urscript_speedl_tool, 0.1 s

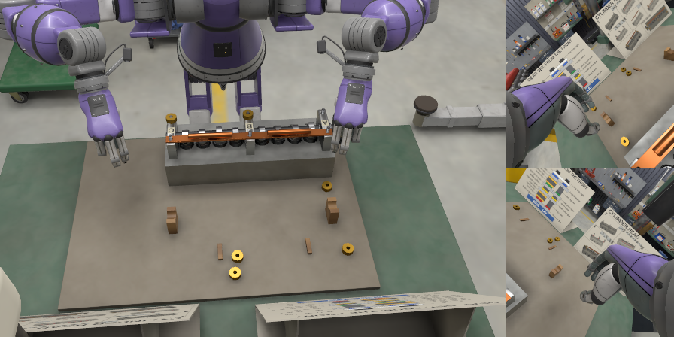R -272 786 720, 0 100 0, 33 0 -94, 31, tips 15 24 125, 24 69 125, 6 70 125, -10 40 66. L 195 786 758, 0 100 0, 17 0 99, 32, tips 15 -24 124, 23 -70 126, 6 -70 125, -10 -40 66. Base. Camera 1001, 1 76 65, 100 -1 0

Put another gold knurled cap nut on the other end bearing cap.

speedl(in_tool([0.000, 0.000, 0.000, 0.00, 0.00, 0.00]), a=5) # right
rq_move(174) # right
set_thumb([0.000, 0.000, 0.000]) # right
set_index([0.000, 0.000, 0.000]) # right
set_middle([0.000, 0.000, 0.000]) # right
set_ring([0.000, 0.000, 0.000]) # right
speedl(in_tool([0.000, 0.000, 0.000, 0.00, 0.00, 0.00]), a=5) # left
rq_move(169) # left
set_thumb([0.000, 0.000, 0.000]) # left
set_index([0.000, 0.000, 0.000]) # left
set_middle([0.000, 0.000, 0.000]) # left
set_ring([0.000, 0.000, 0.000]) # left
set_base([0.001, 0.143, -0.01])
